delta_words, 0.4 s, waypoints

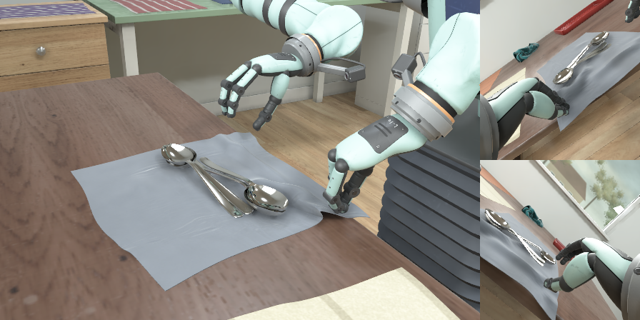R 9 240 628, -44 84 -31, -73 -53 -42, 41, tips 13 13 105, 17 66 105, 3 66 105. L 118 276 460, -12 97 23, 89 0 46, 0, tips 11 -36 105, 18 -41 105, 4 -42 104. Base. Camera 290, 0 44 90, 100 -1 0

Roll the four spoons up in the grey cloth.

R right 8 down 25 away 24 tipnear 5 cw 1 tipleft 9 close 1t500500500i500500500m500500500 L down 2 tipaway 0t502495498i500503499m500500500
